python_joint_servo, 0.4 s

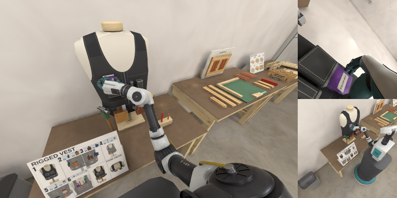R joints 30 1 105 -126 50 49, 600 -45 539, 99 2 14, -1 100 -1, 53, tips 16 8 124, 24 75 125, 7 75 125, -10 43 56, -22 42 51. Torso joints 408. Base. Head -25 39. Camera 74 -39 802, 70 -33 -64, -42 -91 0
arm.servo_j([0.516, 0.021, 1.826, -2.199, 0.875, 0.854])
arm.gripper.move(0.053)
arm.move_thumb(0.016, 0.008, 0.124)
arm.move_index(0.024, 0.075, 0.125)
arm.move_middle(0.007, 0.075, 0.125)
arm.move_ring(-0.010, 0.043, 0.056)
arm.move_little(-0.022, 0.042, 0.051)
torso.move(0.408)
base.move(0.000, 0.000, 0.000)
head.move(-0.438, 0.680)

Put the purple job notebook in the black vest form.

arm.servo_j([0.491, 0.015, 1.816, -2.179, 0.856, 0.816])
arm.gripper.move(0.038)
arm.move_thumb(0.018, 0.031, 0.122)
arm.move_index(0.023, 0.064, 0.123)
arm.move_middle(0.006, 0.064, 0.122)
arm.move_little(-0.021, 0.042, 0.051)
head.move(-0.439, 0.680)
